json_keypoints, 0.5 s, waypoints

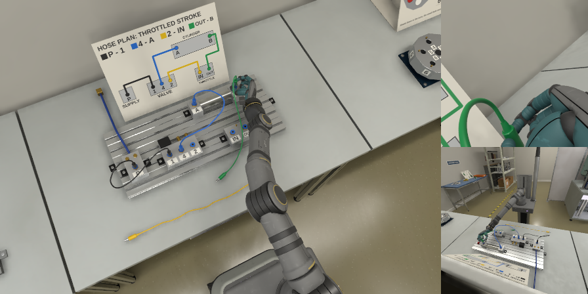R 777 -152 949, 86 40 -33, 42 -91 -1, 3, tips 15 27 90, 15 47 91, 6 37 53. Camera 191 247 2048, 32 -21 -92, -44 -89 4
{"arm": {"points": [673.8, -199.9, 988.7, 771.8, -141.8, 949.4, 781.3, -162.4, 949.2], "thumb": [14.7, 27.1, 90.2], "index": [15.4, 47.4, 91.4], "middle": [5.8, 37.3, 52.7]}}

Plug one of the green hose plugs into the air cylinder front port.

{"arm": {"points": [673.9, -200.2, 982.8, 772.5, -143.3, 943.5, 780.9, -161.5, 943.3], "thumb": [15.1, 33.3, 87.3], "index": [16.6, 40.6, 87.5], "middle": [5.8, 37.3, 52.6]}}
